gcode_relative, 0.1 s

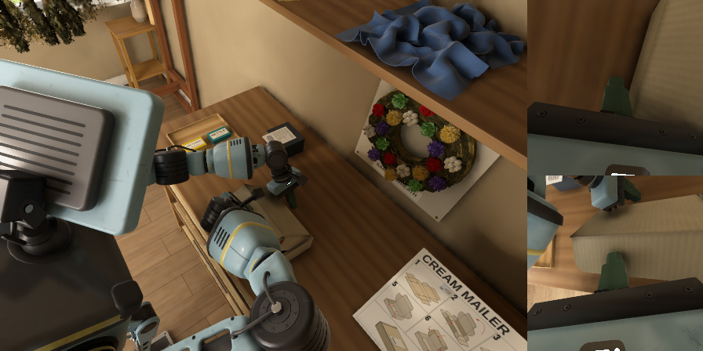R 507 7 180, 56 31 -77, 24 -95 -21, 0. L 687 6 55, 12 -41 -91, -99 -4 -12, 0. Base. Camera 251 -404 946, 37 50 -78, 82 -57 3

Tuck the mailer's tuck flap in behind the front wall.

T1 G91 G1 X1.3 Y0.7 Z-7.1 A0.0 B0.0 C0.0 S1.0
T2 G91 G1 X0.0 Y0.0 Z0.0 A0.0 B0.0 C0.0 S1.6
